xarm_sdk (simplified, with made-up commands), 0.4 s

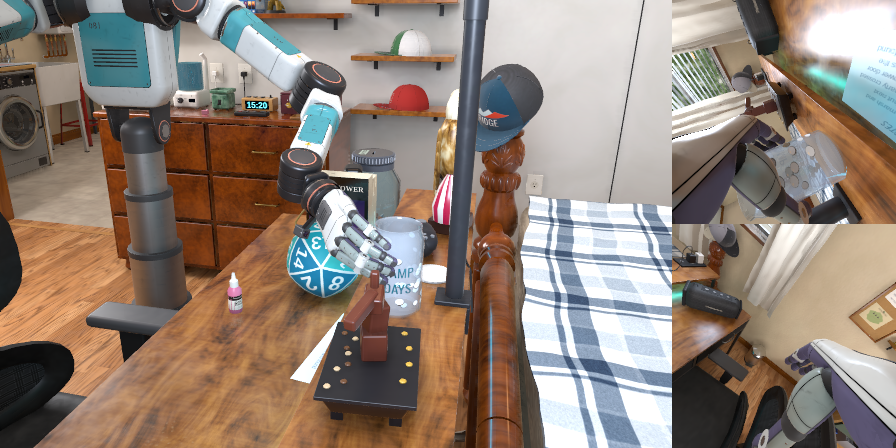R 623 49 470, 0 0 -100, 100 0 0, 93, tips 15 -10 122, 21 103 119, 4 105 123, -13 105 119, -28 101 98. L 479 707 173, 0 91 -42, -100 -1 0, 81, tips 15 2 122, 21 -96 121, 4 -93 123, -12 -96 120, -28 -94 102. Camera 1240 827 515, -91 -24 -34, -25 97 0
right.set_servo_cartesian([622.6, 49.1, 470.0, -179.9, 0.0, 90.0])
right.set_gripper_position(850)
right.move_thumb(14.8, -9.7, 122.0)
right.move_index(21.3, 103.4, 119.1)
right.move_middle(3.9, 105.1, 122.9)
right.move_ring(-12.6, 105.4, 119.5)
right.move_little(-28.4, 101.5, 98.4)
left.set_servo_cartesian([479.4, 706.9, 172.9, -179.6, 65.0, -89.3])
left.set_gripper_position(735)
left.move_thumb(15.1, 1.5, 122.3)
left.move_index(20.8, -95.5, 121.4)
left.move_middle(4.3, -92.5, 122.8)
left.move_ring(-12.1, -96.4, 119.9)
left.move_little(-28.0, -94.2, 102.2)

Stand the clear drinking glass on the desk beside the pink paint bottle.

right.set_servo_cartesian([622.5, 49.1, 470.2, -179.9, 0.0, 90.0])
left.set_servo_cartesian([478.8, 713.3, 171.3, -179.5, 65.1, -89.3])
left.set_gripper_position(649)
left.move_thumb(15.1, -5.0, 122.3)
left.move_index(20.8, -89.6, 122.9)
left.move_middle(4.3, -91.4, 122.9)
left.move_ring(-12.1, -91.4, 119.8)
left.move_little(-28.3, -95.4, 102.0)
